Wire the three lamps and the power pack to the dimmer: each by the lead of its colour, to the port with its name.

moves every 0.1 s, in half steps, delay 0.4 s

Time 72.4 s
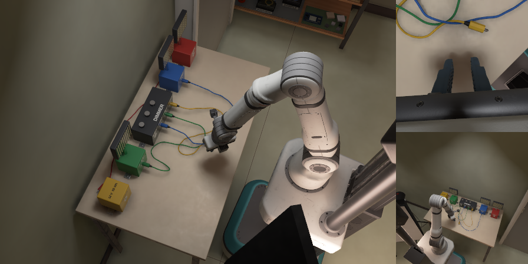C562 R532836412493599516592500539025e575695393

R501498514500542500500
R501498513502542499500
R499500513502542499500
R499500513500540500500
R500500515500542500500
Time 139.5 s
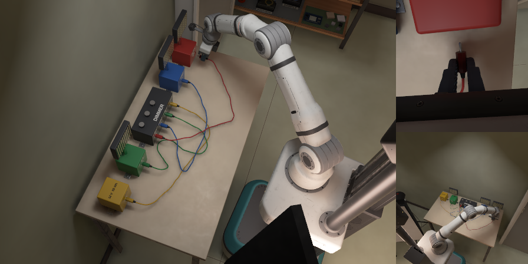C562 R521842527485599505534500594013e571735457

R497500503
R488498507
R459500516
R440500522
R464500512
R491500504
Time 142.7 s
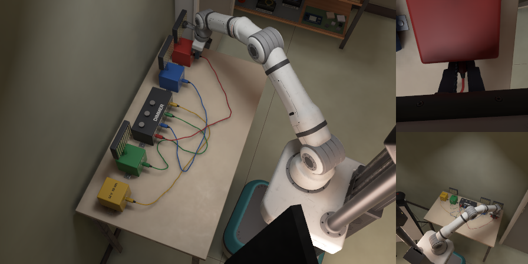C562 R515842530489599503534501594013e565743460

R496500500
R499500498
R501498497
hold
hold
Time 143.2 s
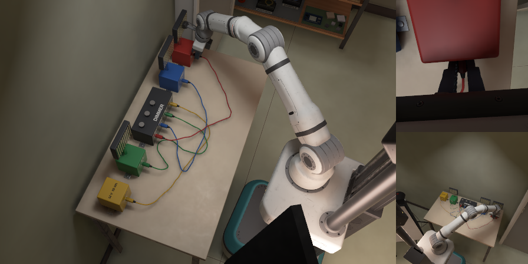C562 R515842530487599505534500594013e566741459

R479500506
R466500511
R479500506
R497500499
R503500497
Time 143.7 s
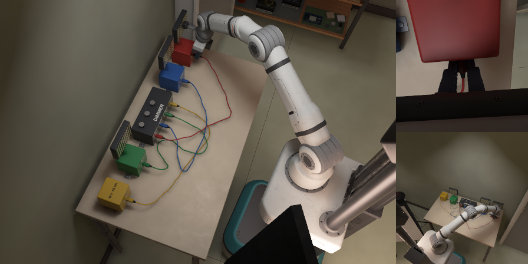C562 R515842530486599506534500594013e567740459

hold
hold
R500498500500500500500
hold
hold
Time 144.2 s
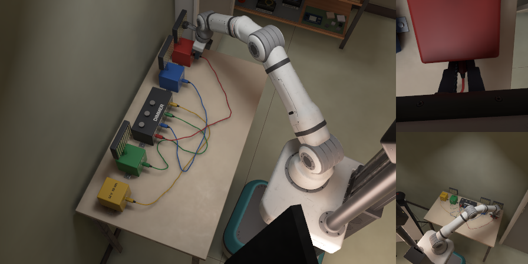C562 R515842530485599506534500594013e567740459

hold
R502498499500500500512
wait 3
R500502500
hold
hold
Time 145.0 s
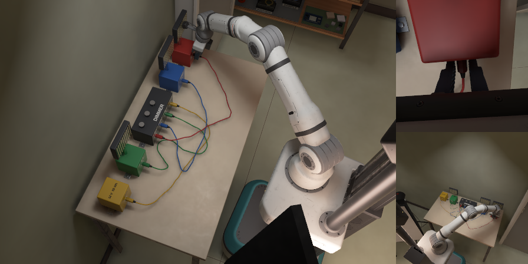C562 R515842530486599506534500594024e567740459

hold
R507490495
R512480491
R517462478
R518452463501498502500
R505452438
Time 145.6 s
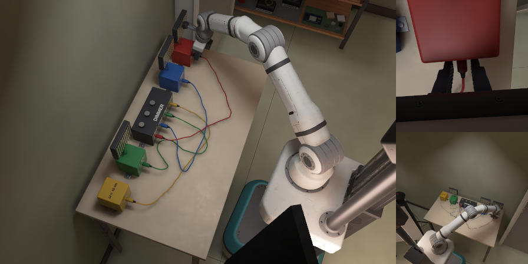C562 R515842530486599506534500594025e567740459

R488462416
R469476407
R461492408500500500500
R456508412499500503500
R452524418
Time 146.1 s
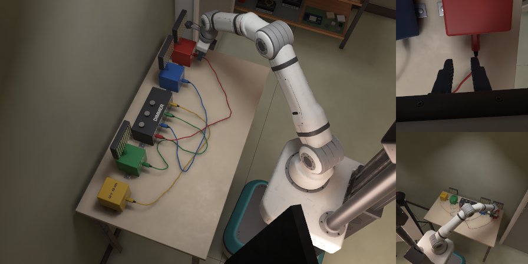C562 R518833520485599506534500594025e570729453

R456540438
R463552461500500500500
R476546484
R487530494
R496512500
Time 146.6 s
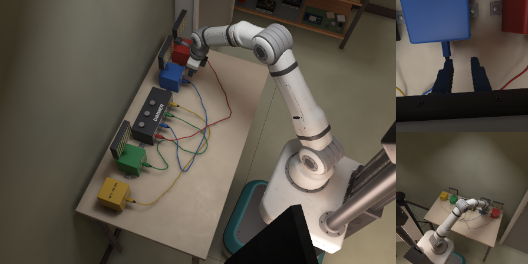C562 R507834498484598506534500594025e566720441

hold
hold
R500500500
R500500500500500500475
hold
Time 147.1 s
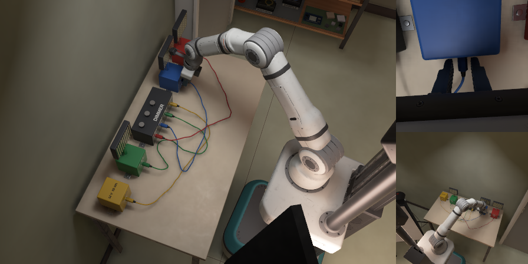C562 R502842494484598506534500594025e560725441

hold
R500498500
hold
hold
hold
hold
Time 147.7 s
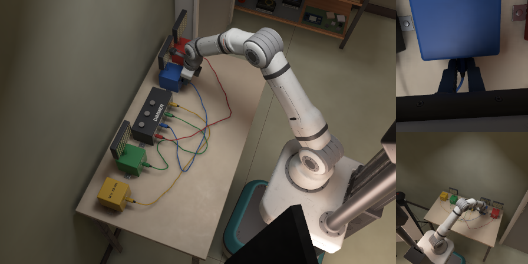C562 R502843495484598506534500594014e560725441

hold
hold
R479498506
R466498511
R479498506
R497500499
R503500497
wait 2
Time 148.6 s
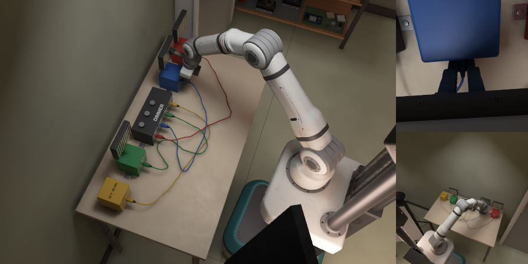C562 R502842495487599504534500594014e559727441

R502498499500500500500
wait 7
R502498499500500500512
hold
hold
R500500500
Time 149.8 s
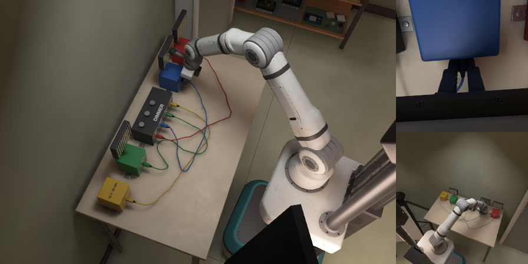C562 R502843495484598506534500594013e560725441

hold
hold
hold
R506492498
R513480495
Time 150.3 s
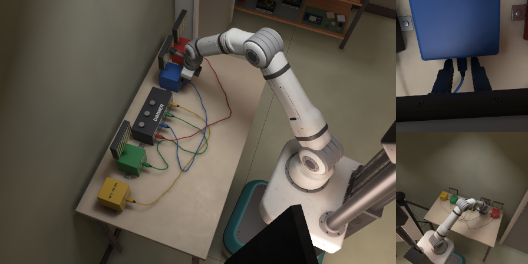C562 R502842495484598506534500594025e560725441

R524464490499500498500
R536450488498500494500
R545440484497500493500
R554434483496500489500
R558432479495500487500
R560434478495500487500
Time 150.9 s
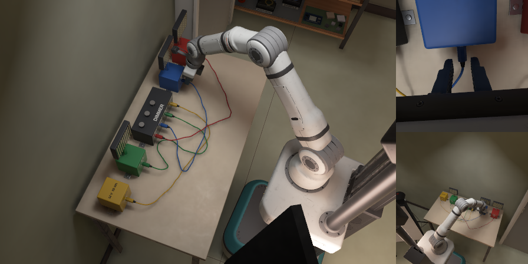C562 R506838493485599506534500594025e562722439

R555442480496500489500
R550452485496500489500
R536466488496500489500
R523478493
R509490496499500496500
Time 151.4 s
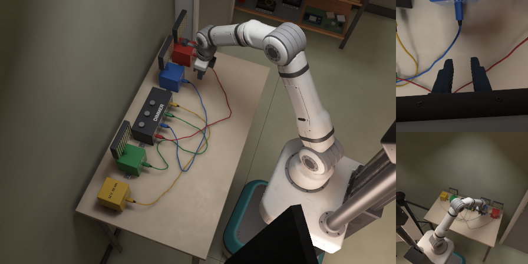C562 R520821488494600502534500594025e572710432

hold
hold
hold
hold
hold
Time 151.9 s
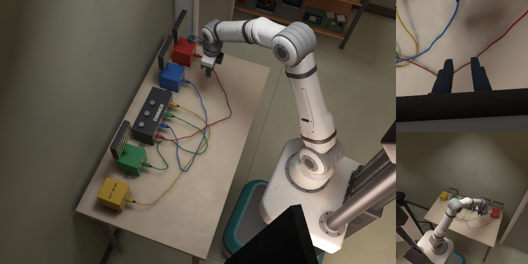C562 R526815486500600500534500594025e577705428

hold
hold
hold
hold
hold
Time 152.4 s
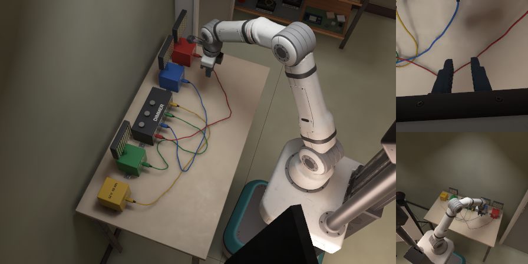C562 R526815486500600500534500594025e577705428

hold
hold
hold
hold
hold
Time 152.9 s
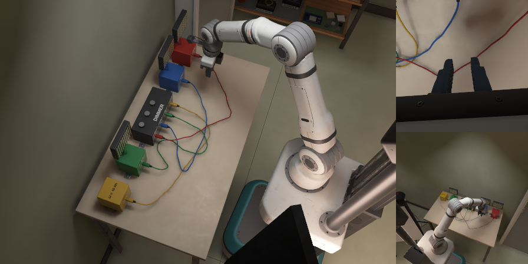C562 R526815486500600500534500594025e577705428

done
